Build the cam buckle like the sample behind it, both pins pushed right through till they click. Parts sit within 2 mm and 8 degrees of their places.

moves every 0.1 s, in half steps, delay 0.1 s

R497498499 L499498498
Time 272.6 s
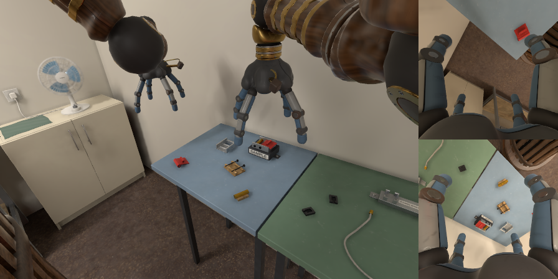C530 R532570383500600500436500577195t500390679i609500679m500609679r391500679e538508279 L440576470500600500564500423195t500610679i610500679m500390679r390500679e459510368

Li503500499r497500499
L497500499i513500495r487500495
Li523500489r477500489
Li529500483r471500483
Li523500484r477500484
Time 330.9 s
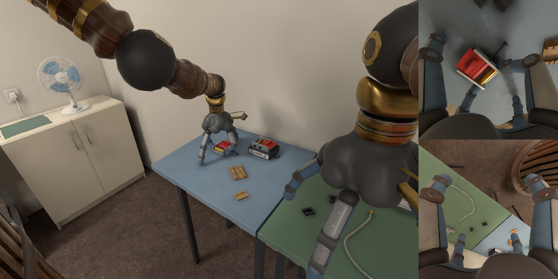C530 R549582307500600500436500577195t500390679i609500679m500609679r391500679e523508206 L499627445500600500572500431060t500542675i617500676m500463674r385500677e466516354

hold
Lm500532485
Lt500476489m499537481
Lt500476489
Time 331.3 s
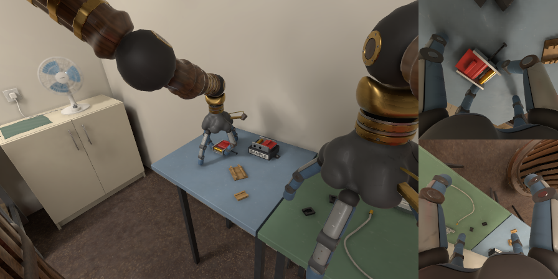C530 R549582307500600500437500577195t500390679i609500679m500609679r391500679e523508206 L499627445500600500572500430059t500539676i615500677m500460676r384500677e466516354

hold
hold
Lt500482492m500526488
Lt500494498m500508497
Lt500501500m500499500
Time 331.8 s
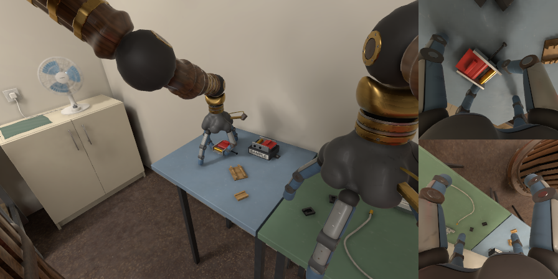C530 R549582307500600500436500577195t500390679i609500679m500609679r391500679e523508206 L499627445500600500572500430059t500540677i615500677m500461676r384500677e466516354

Lt500501500m500499500
Lt500499500m500501500
L499496498500498500500t500500499m500501500
L502494496502496499500t500502499m500498499
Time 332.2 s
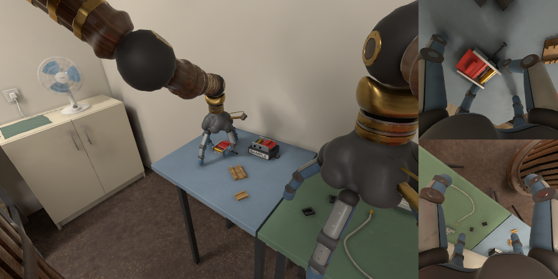C530 R549582307500600500436500577195t500390679i609500679m500609679r391500679e523508206 L499627445500600500572500431064t500542677i615500677m500458677r384500677e466516354

L504494495t500511500i513500493m500489500r488500494
L505496494t500507501i516500491m500493501r485500492
L507498493t500509502i519500489m500489502r483500490e509492503
L507500493t500505502i517500489r485500490
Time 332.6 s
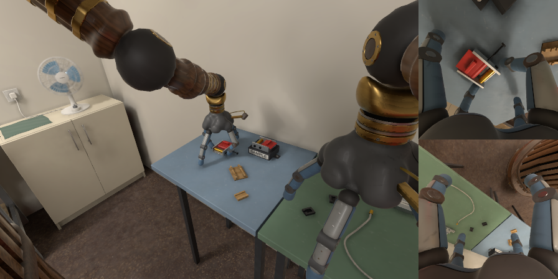C530 R549582307500600500436500577195t500390679i609500679m500609679r391500679e523508206 L500627444500600501573500432079t500550677i624500673m500451677r376500672e467515353

L505500494t500510501i514500490m500490501r488500492
L504498492t500504500i510500492m500496500r491500493
L504498492t500508500i506500495m500493500r492500494
L504498492t500510500m500489500
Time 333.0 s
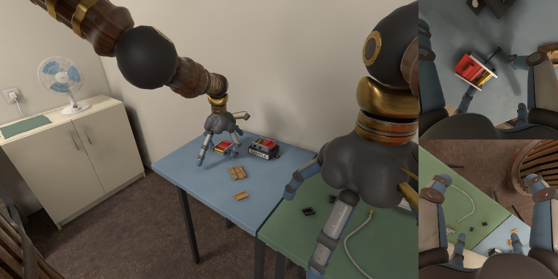C530 R549582307500600500436500577195t500390679i609500679m500609679r391500679e523508206 L502627442500600501573501432096t500558679i642500661m500443679r360500662e468514352

Lt500511500m500488500
L501498502
L506500513
L514502520
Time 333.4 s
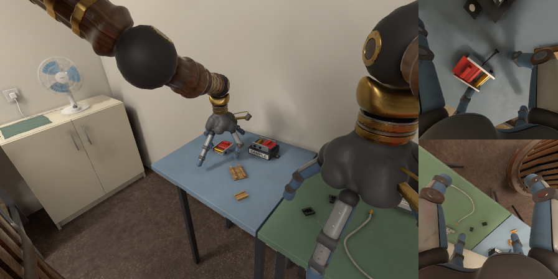C530 R549582307500600500436500577195t500390679i609500679m500609679r391500679e523508206 L503627441500600501573501432117t500569679i646500658m500432679r354500658e468514352

L516502520
L515500519
L508498512499500498500
hold
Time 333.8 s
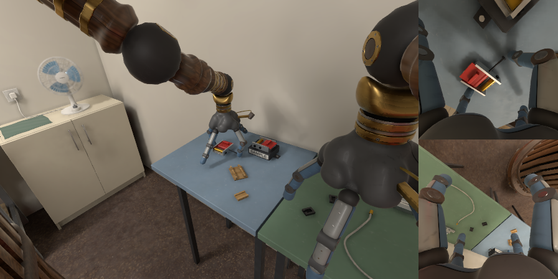C530 R549582307500600500437500577195t500390679i609500679m500609679r391500679e523508206 L507627446500600500573500432119t500569679i646500658m500430678r354500658e469513359

hold
L497498499t500497500m500503500
Lm500504500
Lt500493499i496500503m500511499r503500503
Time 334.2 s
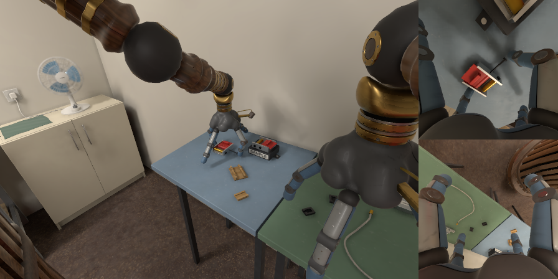C530 R549582307500600500436500577195t500390679i609500679m500609679r391500679e523508206 L507627446500600500573500432117t500568679i646500658m500431678r354500658e469513359

Lt500499500i500500499m500502500r500500499
Lt500494500i498500502m500507500r501500501
Lt500490499i494500505m500512499r505500504
Lt500486498m500518497r508500506
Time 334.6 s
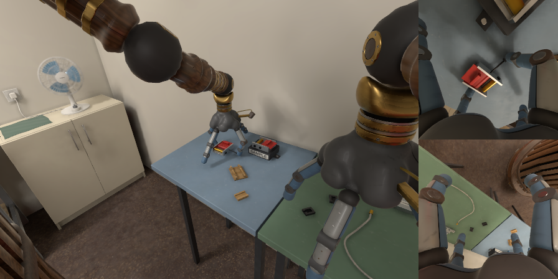C530 R549582307500600500436500577195t500390679i609500679m500609679r391500679e523508206 L507627446500600500573500432108t500564678i644500659m500437678r356500659e469513359

Lt500502501i503500497m500498501r498500498
Li507500494m500494501
Lt500507501m500491501
Lt500503500m500495500
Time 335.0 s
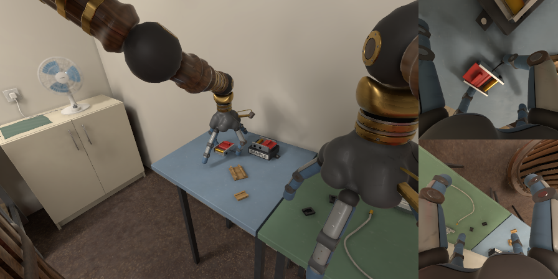C530 R549582307500600500436500577195t500390679i609500679m500609679r391500679e523508206 L507627446500600500573500432100t500561679i643500660m500441679r357500660e469513359

Lt500501500m500499500
Lt500496500m500504500
L497500502t500497500i499500501r501500501
L493500505t500493499i495500505m500510499r505500505
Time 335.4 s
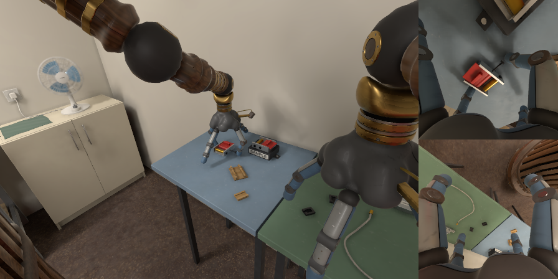C530 R549582307500600500436500577195t500390679i609500679m500609679r391500679e523508206 L507627446500600500573500432104t500562679i646500658m500438679r354500658e469513359

L492498506t500496500i500500499m500504500r499500500
L492498506t500499500i501500499m500505500r499500499
L492498506t500502500m500504500
L489498505t500497499i501500500m500504499
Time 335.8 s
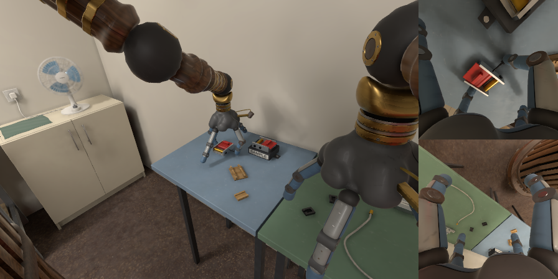C530 R549582307500600500437500577195t500390679i609500679m500609679r391500679e523508206 L506627447500600500573500432095t500559679i646500658m500445679r356500660e469514359

L489498505t500491499i494500505m500509498r501500501
L492500506t500490498i493500506m500510497r505500504
L492498506t500488498i490500508m500515496r508500506
L492498506t500489497i494500505m500516495r509500507
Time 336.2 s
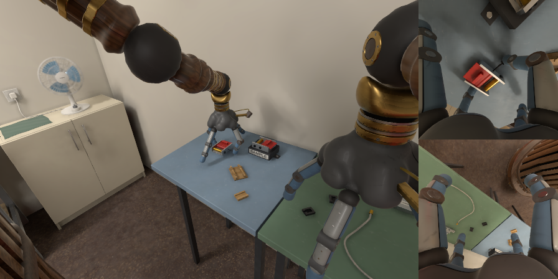C530 R549582307500600500437500577195t500390679i609500679m500609679r391500679e523508206 L505627448500600500573500432089t500556678i637500665m500447678r360500663e469514360

Lt500487497i495500503m500518495r508500506
Li497500502m500518495r508500505
Lr506500504
Li494500503r505500503
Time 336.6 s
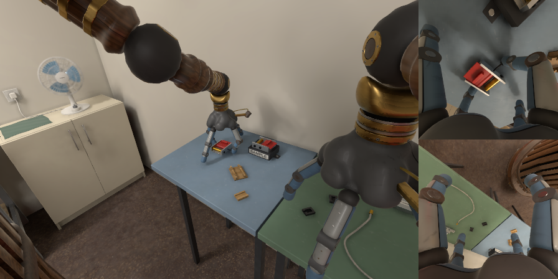C530 R549582307500600500436500577195t500390679i609500679m500609679r391500679e523508206 L504627449500600500573500432084t500554678i631500670m500450678r371500670e469514360

Lt500488497i496500503m500517495r506500503
L497498499i496500502r505500503
Lt500484496i497500502m500522493
L496498501t500475491i503500498m500535485r503500501
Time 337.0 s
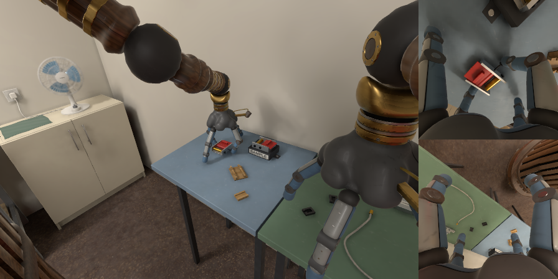C530 R549582307500600500436500577195t500390679i609500679m500609679r391500679e523508206 L504627449500600500573500432081t500552678i626500673m500451678r376500674e469514360

L495498503i505500497r503500502
L493498505t500476490m500533484r503500501
Lt500479490m500527487r503500501
L496496501t500474489m500531485r501500500
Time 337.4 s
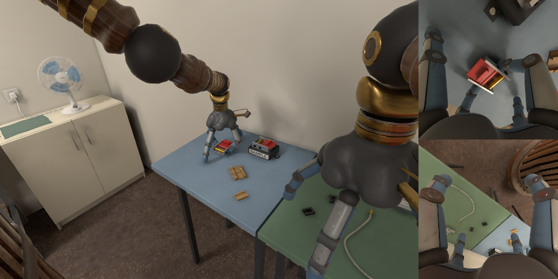C530 R549582307500600500436500577195t500390679i609500679m500609679r391500679e523508206 L503628450500600500573500432060t500543676i628500672m500464674r380500676e468514361

Li501500499r503500501
Lm500532484r503500501
L497498499m500535482
hold
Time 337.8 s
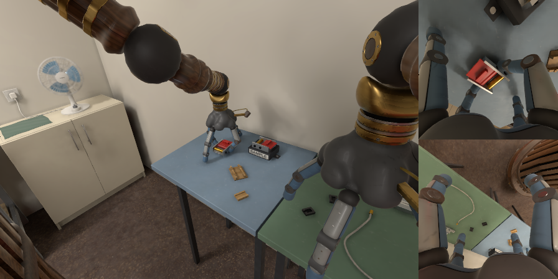C530 R549582307500600500436500577195t500390679i609500679m500609679r391500679e523508206 L503627450500600500573500432059t500541676i625500674m500462675r384500677e468514361

hold
Lt500478490i505500497m500532484
Lt500490496i502500499m500515494
Lt500501500i501500500m500500501
Li498500501m500499500
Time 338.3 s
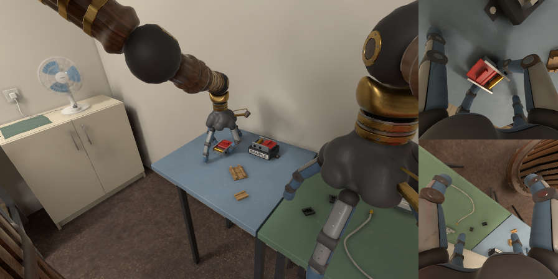C530 R549582307500600500436500577195t500390679i609500679m500609679r391500679e523508206 L503627450500600500573500432060t500542676i626500673m500462676r384500677e468514361

Lt500501500m500499500
Lt500501500i499500501m500499499
Lt500501500i502500499m500498500r496500498
Lt500501500m500497500
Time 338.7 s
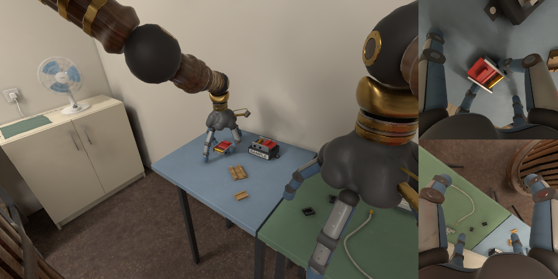C530 R549582307500600500436500577195t500390679i609500679m500609679r391500679e523508206 L503627450500600500573500432066t500545677i625500674m500459676r384500677e468514361

Li502500499m500498500
L497492499t500507501i507500496m500492501r491500495
L497484499i508500494m500491501r485500491
L496470498t500506502i514500489m500491502r483500490
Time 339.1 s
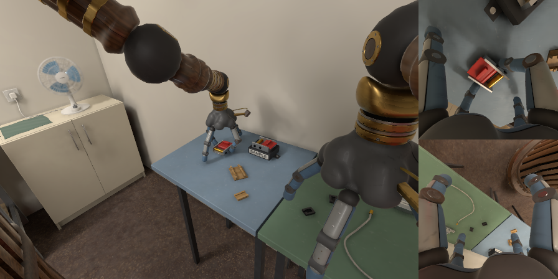C530 R549582307500600500436500577195t500390679i609500679m500609679r391500679e523508206 L503626449500600500573500432077t500550677i630500670m500453677r374500672e469514360

L489454495t500503501i514500489m500494501r486500491
L486444490t500502501i511500491m500496501r489500492e515480473
L485442489i507500494r491500493
L488450489t500501500r493500494
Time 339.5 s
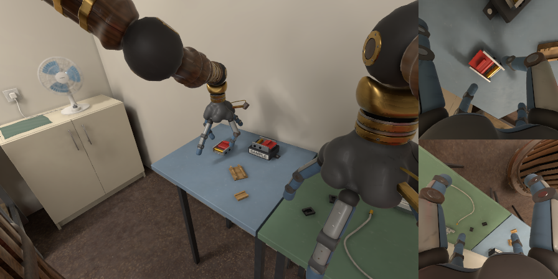C530 R549582307500600500436500577195t500390679i609500679m500609679r391500679e523508206 L502616448501600500573500432086t500553679i643500660m500447678r360500662e470511355

L487466492t500501500
L492482496
Lr499500499
hold
